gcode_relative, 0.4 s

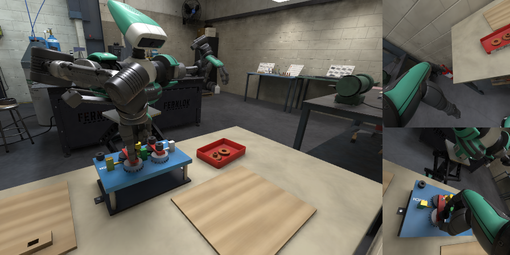R 458 -417 136, 1 1 -100, -73 68 0, 17, tips 15 24 125, 15 69 126, 7 43 74, -10 40 66, -22 40 60. L 379 228 252, 1 0 -100, -100 0 -1, 96, tips 15 12 123, 21 -106 124, 4 -106 125, -13 -107 122, -28 -104 102. Base. Camera 822 -707 383, -49 79 -36, 84 54 3

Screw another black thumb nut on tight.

T1 G91 G1 X0.3 Y-0.5 Z0.5 A-0.1 B-0.2 C28.7 S17.1
